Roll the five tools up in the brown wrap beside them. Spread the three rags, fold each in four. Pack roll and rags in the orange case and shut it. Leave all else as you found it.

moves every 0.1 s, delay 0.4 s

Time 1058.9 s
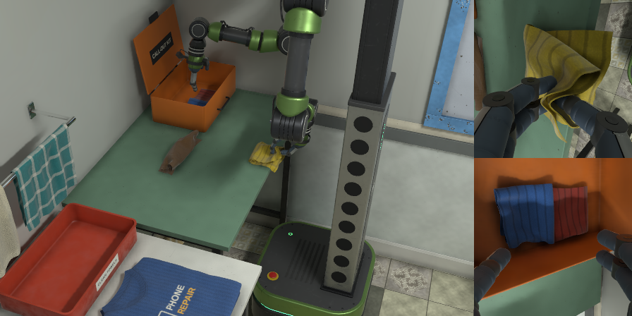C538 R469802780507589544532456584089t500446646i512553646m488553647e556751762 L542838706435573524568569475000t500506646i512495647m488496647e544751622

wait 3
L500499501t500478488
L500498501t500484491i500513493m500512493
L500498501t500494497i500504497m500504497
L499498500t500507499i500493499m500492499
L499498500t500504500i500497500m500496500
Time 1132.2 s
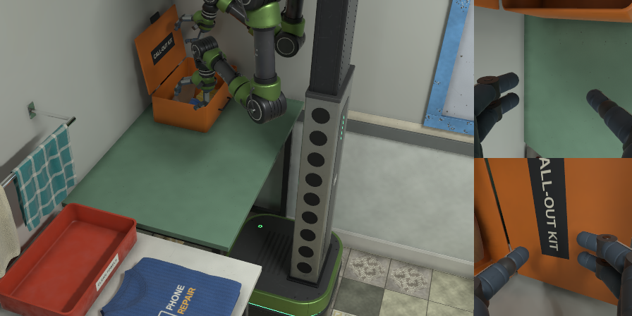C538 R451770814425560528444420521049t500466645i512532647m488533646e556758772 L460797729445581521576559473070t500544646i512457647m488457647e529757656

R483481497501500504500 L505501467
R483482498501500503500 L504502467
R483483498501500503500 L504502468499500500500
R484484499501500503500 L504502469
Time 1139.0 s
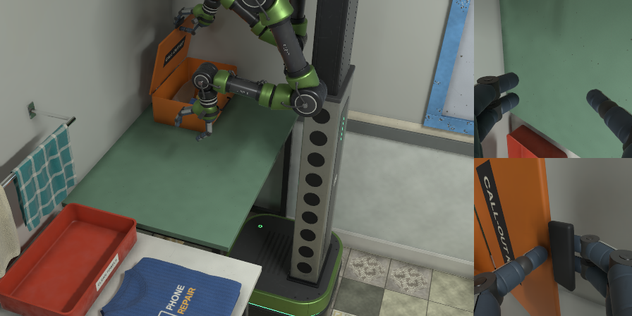C538 R450758805419550530453414518015t500485643i512517646m488517645e560758771 L464801686447583519578556471070t500544646i512457647m488457647e562747654

R519505493t500499501i500500501m500501501
R518506493t500496502i500501501m500503502
R518507494t500501500i500498499m500499500
R518507494t500504498i500495498m500496499
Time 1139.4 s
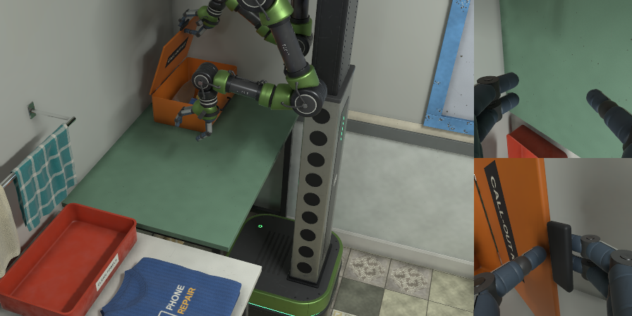C538 R455759803419550530453414518015t500484643i512517646m488517645e564758769 L464801686447583519578556471070t500544646i512457647m488457647e561747654

R518508494t500507497i500494498m500494498
R517508494500500499500t500504499i500497499m500497499
R517509494t500504499i500497499m500497499
R517509494i500497500
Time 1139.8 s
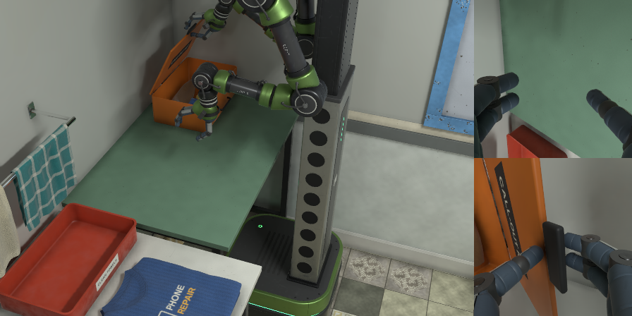C538 R461761801419550530453413517020t500481645i512517647m488519646e572757767 L464801686447583519578556471070t500544646i512457647m488457647e561747654

R517510494m500498500
R516510494t500503500m500498500
R516511494i500498499
R516512494t500502500
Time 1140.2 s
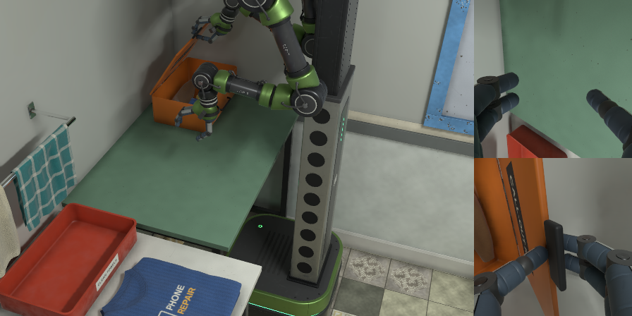C538 R467764799419551530452414518010t500487643i512513645m488514645e580755765 L464801686447583519578556471070t500544646i512457647m488457647e561747654

R515512495t500501500i500499500m500500501
R515512495t500500501
R515513495t500501500m500501500
R515514495t500500499i500500499m500499499
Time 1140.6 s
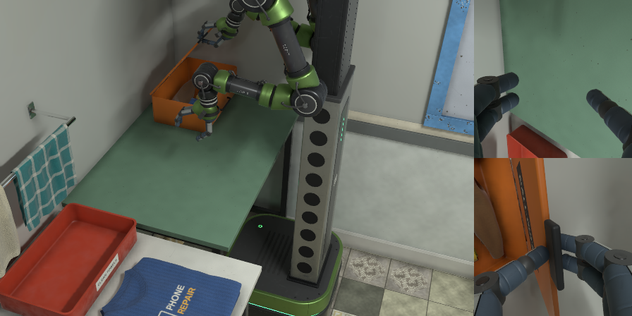C538 R474769797419551530452414518007t500488644i512511645m488512645e591752763 L464801686447583519578556471070t500544646i512457647m488457647e561747654

R514514495
R513515495
R512516495500500501500t500501500
R512516496i500500501
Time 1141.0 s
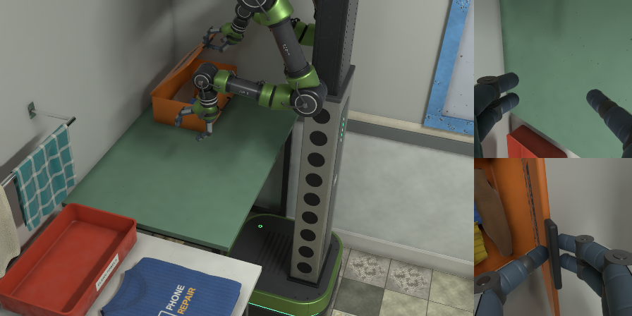C538 R478773795419551530452414518008t500487645i512511645m488513645e596749762 L464801686447583519578556471070t500544646i512457647m488457647e561747654

R512516496
R511516496500500501500
R511517496
R510517496
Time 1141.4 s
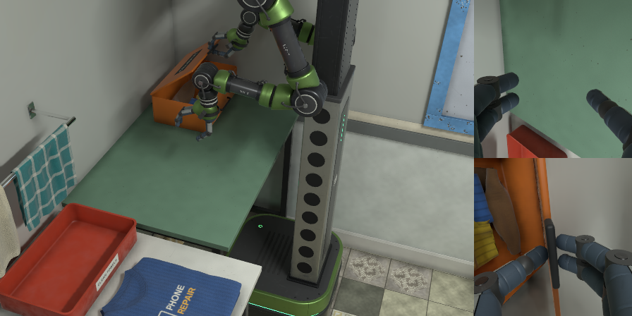C538 R483778793419551530452414518008t500487644i512511645m488512645e603746762 L464801686447583519578556471070t500544646i512457647m488457647e561747654

R510517496
R509517496500500501500t500502499
R509518497
R509519497501500501500
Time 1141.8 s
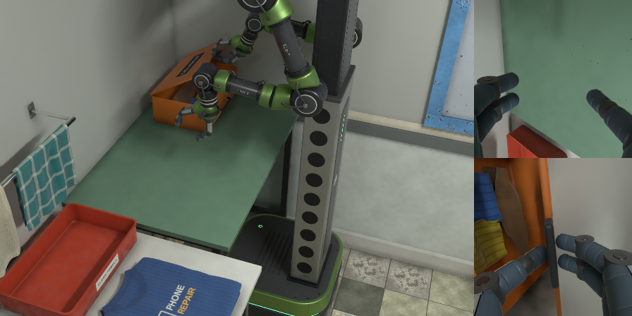C538 R487784792419550530454413518008t500487644i512511646m488512645e608743761 L464801686447583519578556471070t500544646i512457647m488457647e562747654

R508519497
R508519497
R507518498500500501500
R506519498500500502500i500501499
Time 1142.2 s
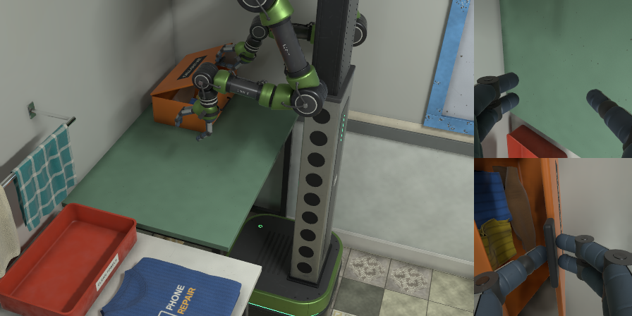C538 R490791790418549530454413517007t500487644i512511646m488512645e613740762 L464801686447583519578556471070t500544646i512457647m488457647e561747654

R506519498
R506520498501500501500
R505519498501500501500
R504519498t500500499m500501500
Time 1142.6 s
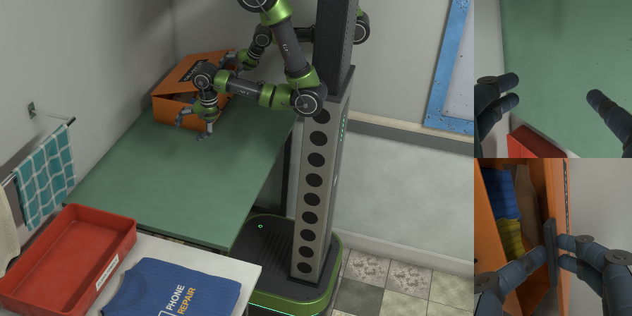C538 R493797789418548531455412517007t500487644i512512646m488512645e614739763 L464801686447583519578556471070t500544646i512457647m488457647e561747654

R503517499500500501500
R503515499500500501500
R502513499t500501500
R502511499
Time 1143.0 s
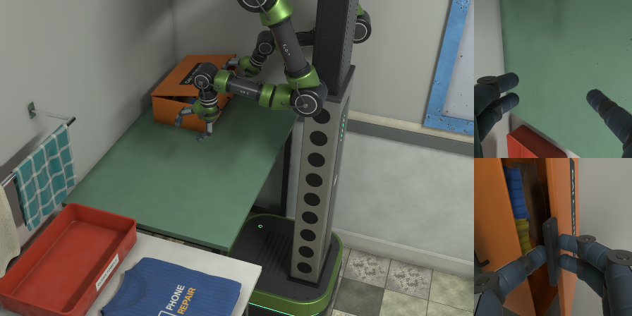C538 R495804789417546531457411516008t500487644i512512645m488512645e615738764 L464801686447583519578556471070t500544646i512457647m488457647e561747654

hold
hold
hold
hold
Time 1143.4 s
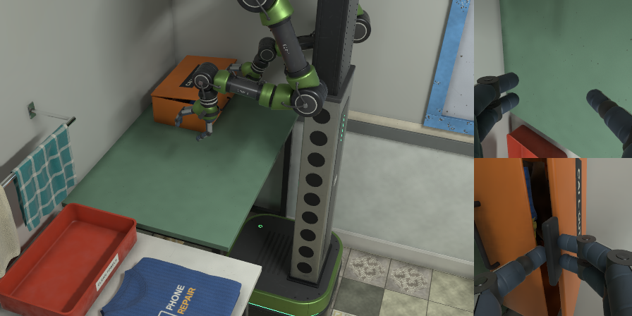C538 R496810788416545531458411516009t500486643i512513645m488513645e615739765 L464801686447583519578556471070t500544646i512457647m488457647e561747654

hold
hold
R499500500
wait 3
R500502500500500501500
R500504500t500502500
R500506500501500501500
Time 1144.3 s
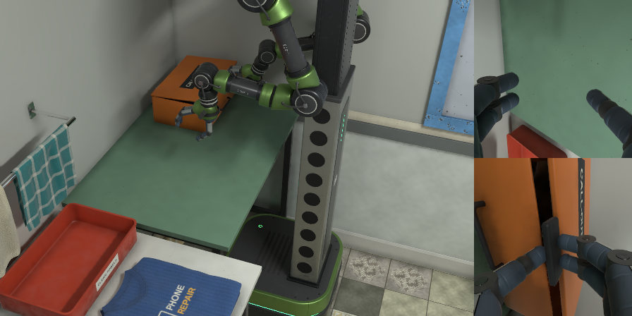C538 R496811788416545531458411516009t500486644i512513645m488513645e615739764 L464801686447583519578556471070t500544646i512457647m488457647e562747654

R500506499
R500507499i500500501
R500506500m500499500
R500506500
R500506500t500499500
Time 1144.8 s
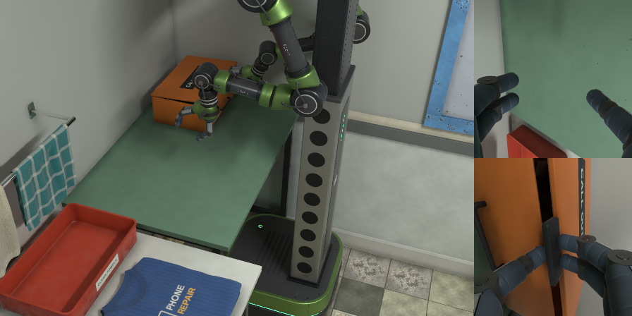C538 R496812788416544531459410516009t500487644i512513645m488513645e614739765 L464801686447583519578556471070t500544646i512457647m488457647e562747654

hold
R500504500i500497499m500497499
Ri500496499m500496499
hold
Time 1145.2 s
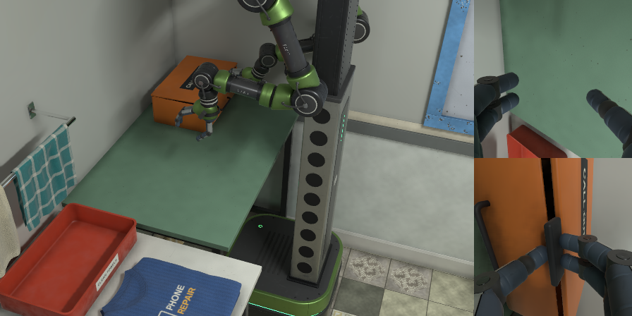C538 R496814788416544531459410515009t500488644i512514646m488514645e614739766 L464801686447583519578556471070t500544646i512457647m488457647e562747654

Ri500495498m500495499
Ri500494498
Rm500494499
Rt500497501i500499500m500500501
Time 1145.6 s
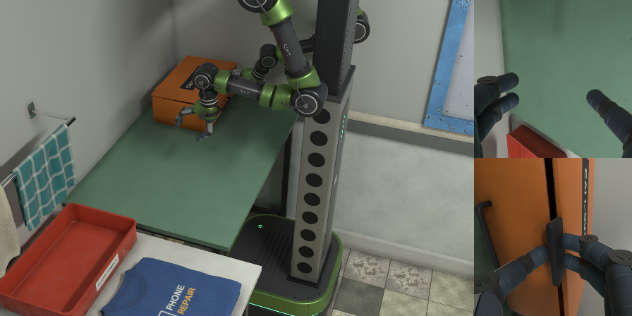C538 R496815788416543531459410515011t500487644i512515646m488515645e614739766 L464801686447583519578556471070t500544646i512457647m488457647e562747654

R500504500t500501500i500498499m500499500
Rt500506498i500494498m500495499
R499505500t500512495i500489497m500490497
R499506501t500511495i500488496m500489496
Rt500505498i500491497m500492497
R500506500t500501500i500493498m500494499
Rm500495499
R500505500
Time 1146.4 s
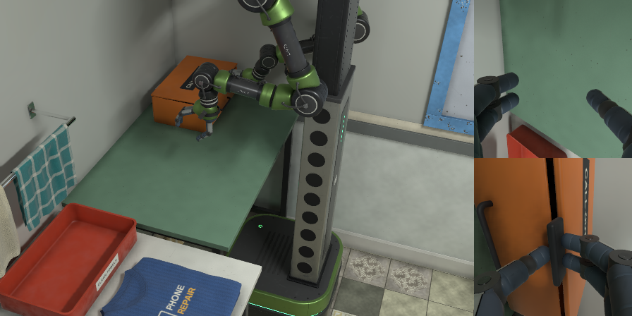C538 R496815788415543531459410515007t500491642i512515646m488515646e614740766 L464801686447583519578556471070t500544646i512457647m488457647e562747654

Ri500494498
R499504500
Rm500496499
Rt500501500i500495499
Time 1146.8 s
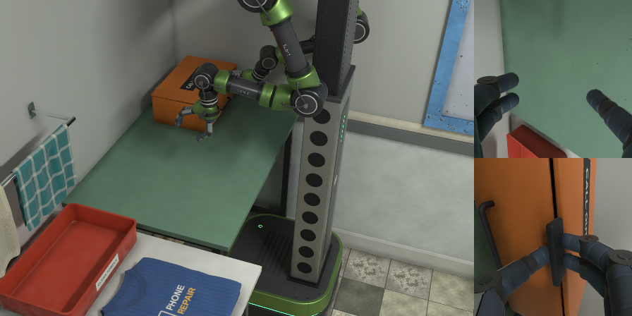C538 R496816788415543531460410515008t500491643i512515646m488515646e614740766 L464801686447583519578556471070t500544646i512457647m488457647e562747654

hold
Rt500501499 L499500500
Rt500501499
Ri500496499m500497500
R499501501t500501500m500497499
R499500501
R499499500
R500499500t500501499
R500499500t500502499m500498500
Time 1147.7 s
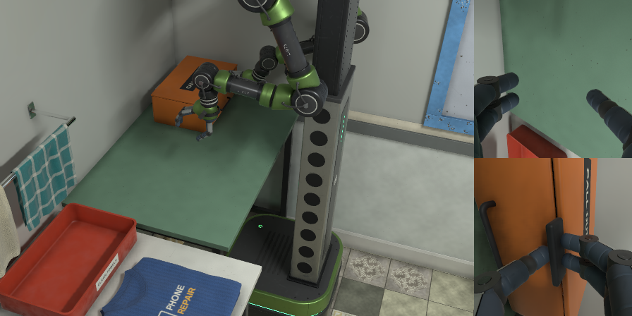C538 R496817788415543531459410515008t500490643i512516646m488515646e614740766 L464801686447583519578556471070t500544646i512457647m488457647e562747654

R500499500t500503499
R500499500
hold
hold
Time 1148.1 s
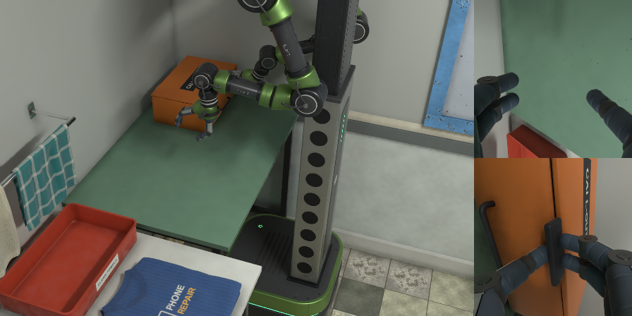C538 R496816788416544531459410515009t500489644i512514646m488514645e614740766 L464801686447583519578556471070t500544646i512457647m488457647e562747654

R499498500i500498500m500499500
Rt500503499
R500497500t500502499
R500497500i500499500m500500501
Rt500501500m500499500
Rm500501500
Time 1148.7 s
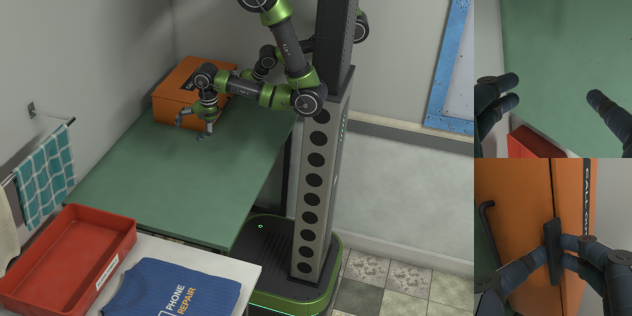C538 R496816788416544531459410515009t500488644i512514646m488514646e614740766 L464801686447583519578556471070t500544646i512457647m488457647e562747654

Rt500498501i500502501
Rm500501501
hold
Rt500496500i500504500m500504500
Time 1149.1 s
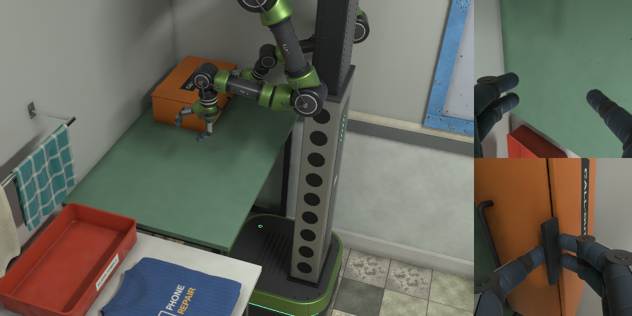C538 R496815788416544531459410515010t500486645i512513646m488514646e614739766 L464801686447583519578556471070t500544646i512457647m488457647e562747654

R500502500t500496500
R500503500i500504500
R501504500t500497500i500505500m500504500
R502503499499500499500t500497500m500504501
R503501499t500495500i500505500m500506501
R504500498499500498500t500497500m500504500
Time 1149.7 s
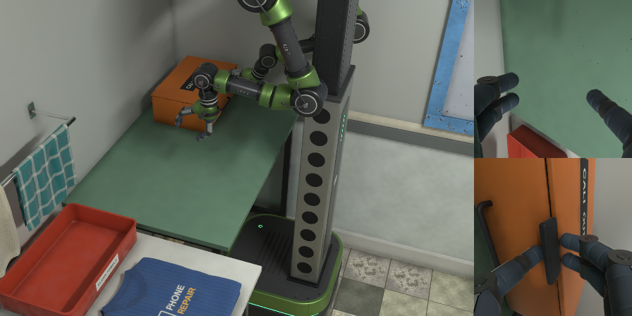C538 R496815788416544531459410515018t500481646i512516647m488517646e614739766 L464801686447583519578556471070t500544646i512457647m488457647e562747654

R507499497499500496500t500490500i500511500m500511500
R510499496498500495500t500483500i500518500m500518500
R512499495498500494500t500476500i500524500m500524500
R512499495497500493500t500474500i500526500m500526500
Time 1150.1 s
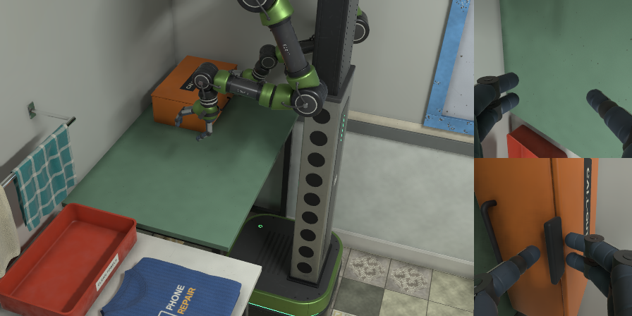C538 R497816788416545531458411516027t500477646i512521647m488521647e614739765 L464801686447583519578556471070t500544646i512457647m488457647e562747654

R512498494497500492500t500481499i500519499m500519499
R512497494497500492500i500511499m500511499
R511495494497500491500
R510493494497500490500
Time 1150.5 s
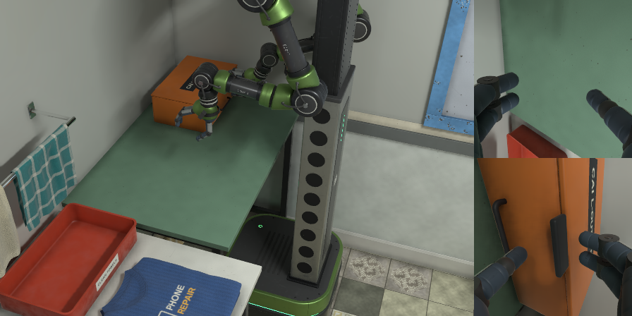C538 R500816787419550530454413517061t500460646i512539647m488539647e616738766 L464801686447583519578556471070t500544646i512457647m488457647e562747654

R509489494497500490500
R508486493496500490500
R506484493496500491500
R503483494497500491500
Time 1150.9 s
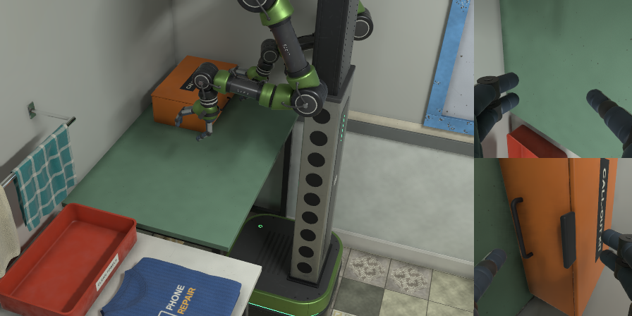C538 R504815785424559528445419521098t500442645i512557647m488557647e617737767 L464801686447583519578556471070t500544646i512457647m488457647e562747654

R501484495497500492500
R499484495498500493500
R498485496498500495500
R498485495498500495500
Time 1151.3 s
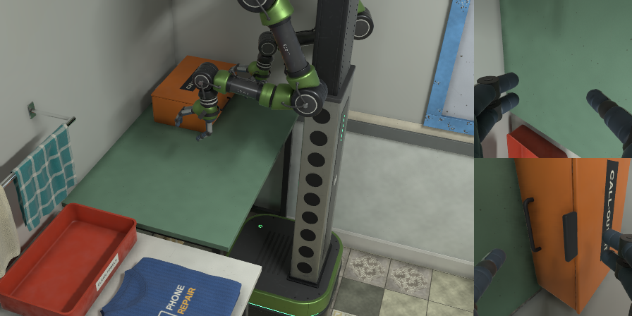C538 R508811782432568525436427524099t500441645i512557646m488557647e617737768 L464801686447583519578556471070t500544646i512457647m488457647e562747654

R498485496498500496500
R498486495499500496500
R498487496
R499488496500500498500
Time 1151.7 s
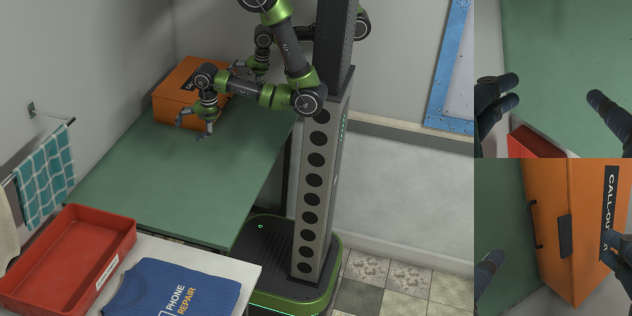C538 R508805780438575523430434526099t500441645i512558646m488558647e615739769 L464801686447583519578556471070t500544646i512457647m488457647e562747654

R499492498
hold
hold
hold
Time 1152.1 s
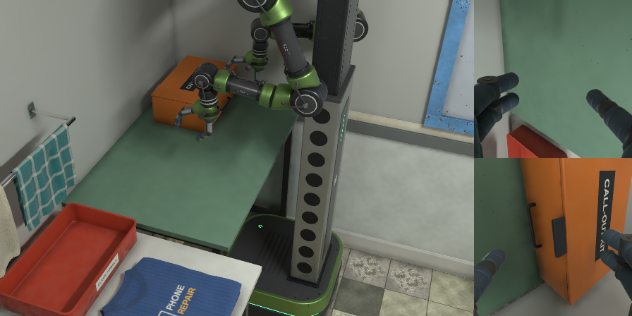C538 R507801779442578522427438527099t500441645i512558646m488558647e613740771 L464801686447583519578556471070t500544646i512457647m488457647e562747654

B497500500
B487500500
B474500500
B461500500
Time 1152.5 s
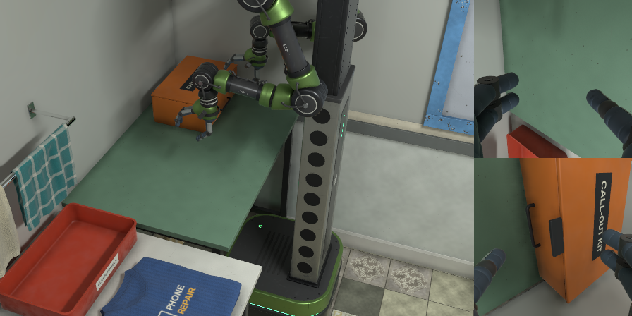C538 R507799778442579522426438527099t500441645i512558646m488558647e612741772 L464801686447583519578556471070t500544646i512457647m488457647e562747654

B451500500
B444500500
B442500500
B444500500
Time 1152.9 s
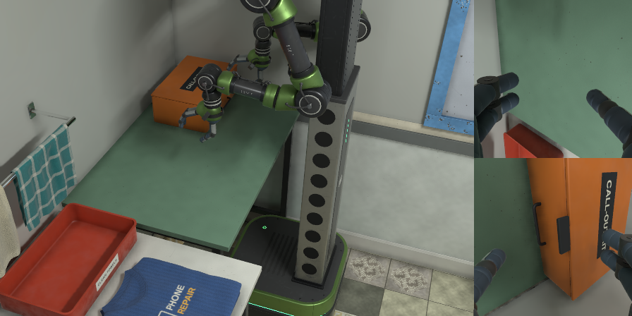C538 R512799776443579522426439527099t500441645i512558646m488558647e617741770 L469801684448583519578555471070t500544646i512457647m488457647e567747653

B449500500
B457500500
B468500499
B481500499
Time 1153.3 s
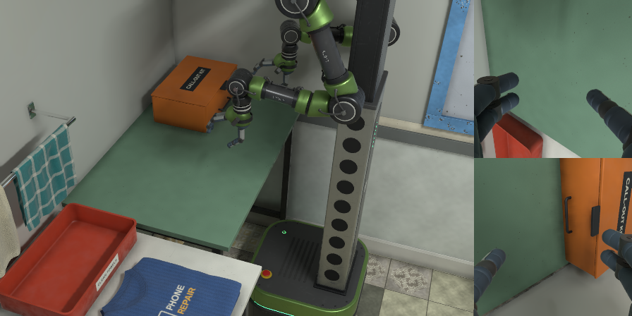C538 R538798767442578522426438527099t500441645i512558646m488558647e639741762 L495801675447583519578556471070t500544646i512457647m488457647e589747644

hold
hold
B500500500
hold
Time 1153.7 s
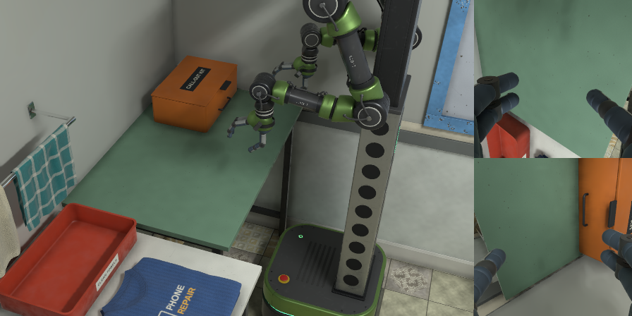C538 R554798761442578522427438527099t500441645i512558646m488558647e657741755 L511801669447583519577556471070t500544646i512457647m488457647e606747638

hold
hold
hold
hold
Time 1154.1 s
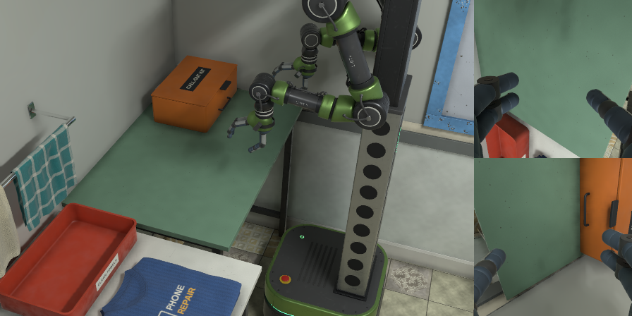C538 R553799762442579522426438527099t500441645i512558646m488558647e658741754 L509801669448583519578556471070t500544646i512457647m488457647e607748637

hold
hold
hold
hold
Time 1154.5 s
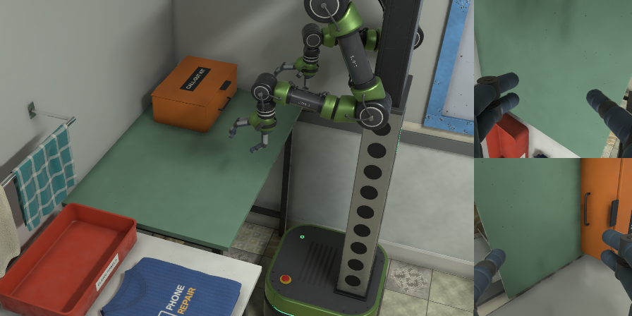C538 R554798761442579522426438527099t500441645i512558646m488558647e659741754 L511801669447583519578556471070t500544646i512457647m488457647e608747637

hold
hold
hold
hold
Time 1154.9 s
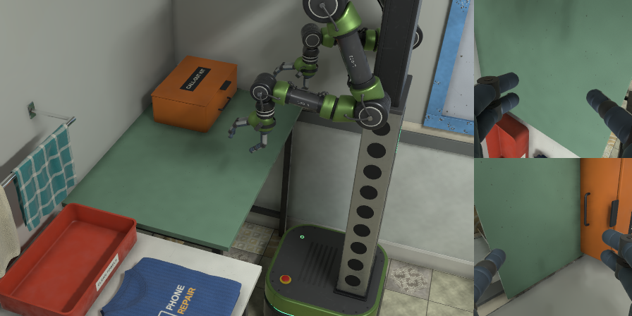C538 R554799761442579522426438527099t500441645i512558646m488558647e659741754 L510801669447583519578556471070t500544646i512457647m488457647e608747637

hold
hold
hold
hold
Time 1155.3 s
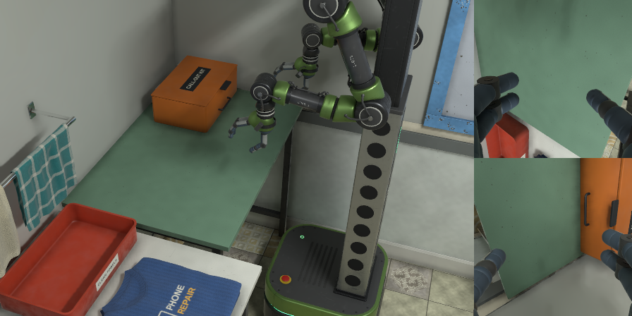C538 R554799761442579522426438527099t500441645i512558646m488558647e659741754 L511801669447583519578556471070t500544646i512457647m488457647e608747637

done
